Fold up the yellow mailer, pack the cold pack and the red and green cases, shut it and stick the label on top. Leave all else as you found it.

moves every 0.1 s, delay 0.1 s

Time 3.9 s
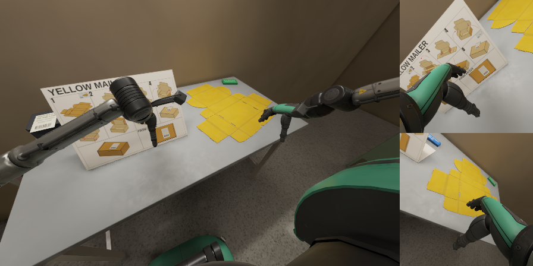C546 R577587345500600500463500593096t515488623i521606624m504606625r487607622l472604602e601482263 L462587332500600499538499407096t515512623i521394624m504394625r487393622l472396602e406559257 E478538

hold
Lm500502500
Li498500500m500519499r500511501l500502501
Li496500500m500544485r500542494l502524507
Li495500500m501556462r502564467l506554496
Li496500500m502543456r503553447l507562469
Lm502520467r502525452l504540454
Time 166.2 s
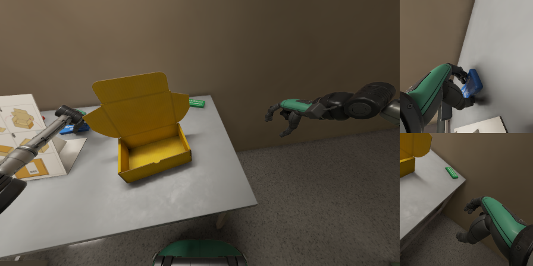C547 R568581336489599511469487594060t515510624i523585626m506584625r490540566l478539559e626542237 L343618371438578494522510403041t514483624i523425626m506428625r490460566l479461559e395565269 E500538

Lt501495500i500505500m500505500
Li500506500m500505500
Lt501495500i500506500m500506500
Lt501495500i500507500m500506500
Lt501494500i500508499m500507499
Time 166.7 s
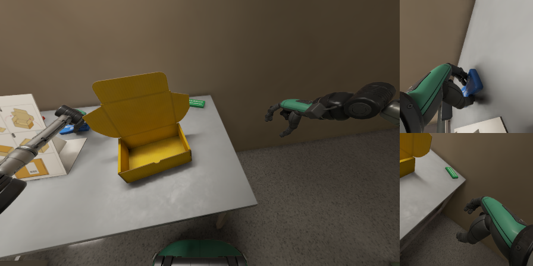C547 R568582336489599511469487594060t515510624i523585626m506584625r490540566l478539559e626542237 L343618371438578494522510403035t514481625i523428626m506433626r490460566l479461559e395565269 E500538

Lt501494500i500509499m500507499
Lt501493500i500509499m500507499
Lt500498499m500506499
Li500509499m500506499
Li500509499m500507499
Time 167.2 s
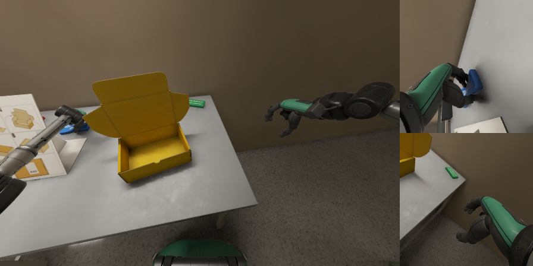C547 R568582336489599511469487594060t515510624i523585626m506584625r490540566l478539559e626542237 L343618371438578494522510403031t514481625i523432627m506440626r490460566l479461559e395565269 E500538

Li500509499
Lt501497500i500510499m500506500
Li500510499m500507499
Li500511499m500507499
Li500512498m500508498
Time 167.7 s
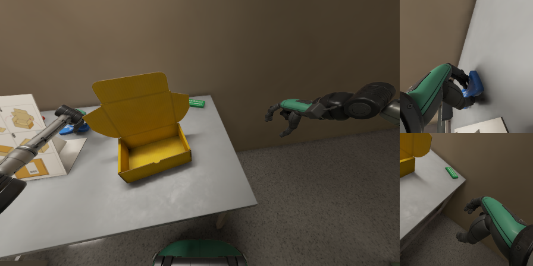C547 R568582336489599511469487594060t515510624i523585626m506584625r490540566l478539559e626542237 L343618371438578494522511403028t514484625i524436627m507445627r490460566l479461559e395564269 E500538

Li500513498m500508499
Lt501492499i500509497m499503498
Lt501486498i499510497m499505497r500500499l500500499
L500505498498500499500t501481497i498511496m499507496r500500497l500500497
Lt501481497
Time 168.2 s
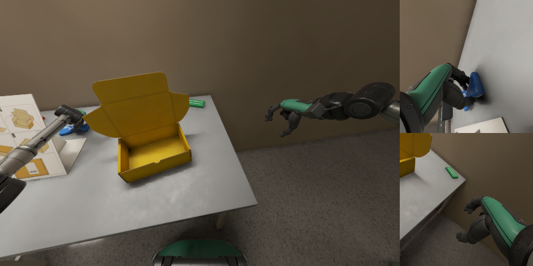C547 R568582336489599511469487594060t515510624i523585626m506584625r490540566l478539559e626542237 L343618371438578494522510403018t514480624i524443626m506450625r490460565l479460558e395564269 E500538

L499505498i498510497r500500497
Lt502486497i498510497m499506497r500500497l501500498
Lt502486497m499506497l501499498
Li498510497m499507497r500500497l501499498
L501503498t502486497r500500497l500500498
L510491499l500500498
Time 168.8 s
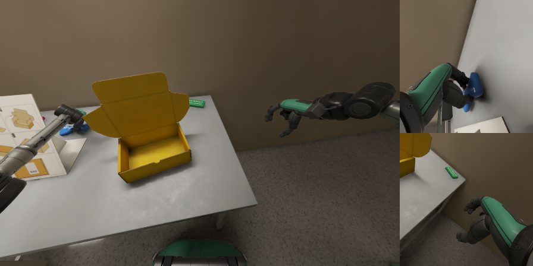C547 R568582336489599511469487594060t515510624i523585626m506584625r490540566l478539559e626542237 L343618371438578494522510403012t514476624i524446626m506452625r490460560l479460555e395564269 E500538

L519477501t502485497i498510497m499507497r500499497l500500498e490493493
L525462503i498509497l500499498
L525454504499499499500t501485497
L526449505498498497500i498508497r499499499l500499499
L525447506498498497500l500499499
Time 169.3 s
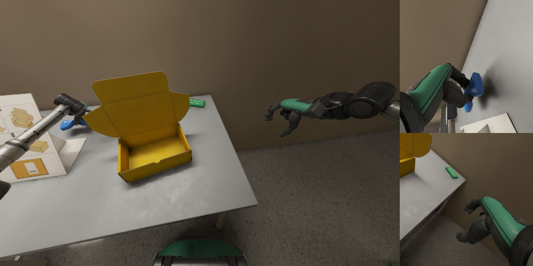C547 R568581336489599511469487594060t515510624i523585626m506584625r490540566l478539559e627542237 L353603372439579492523508403008t514474624i523450626m507452626r491459557l479459552e392560268 E500538

L525447504498499497500t502485497r499499499
L525447500498499497500i498508497r500498499
L525447497499499497500
L526448495499499497500
L526449492498499497500
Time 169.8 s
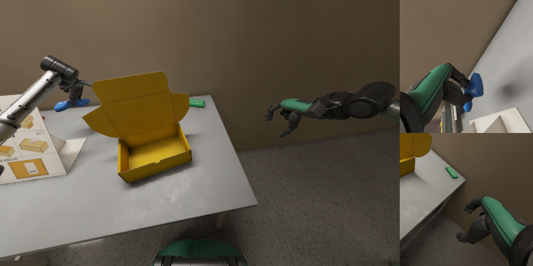C547 R568581336489599511469487594060t515510624i523585626m506584625r490540566l478539559e627542237 L366576373444582489525505403008t514474625i523450626m507452626r490457556l478458551e392553272 E500538

L527449489498499497500t502485496i498508497e501483507
L528451486499500497500
L527453482499500497500
L528455477499500496500
L529458472499500496500i498508497
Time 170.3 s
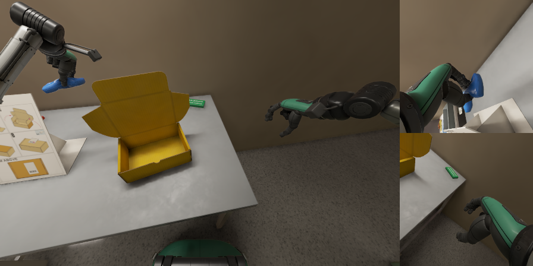C547 R568581336489599511469487594060t515510624i523585626m506584625r490540566l478539559e627542236 L380552366448584488526502403007t514473624i524450626m507452626r490457556l478458551e392546275 E500538

L530462468500500497500
L531466465500500497500
L532472461500500497500
L534477459500500498500e487480488
L535486458500500499500e477463477
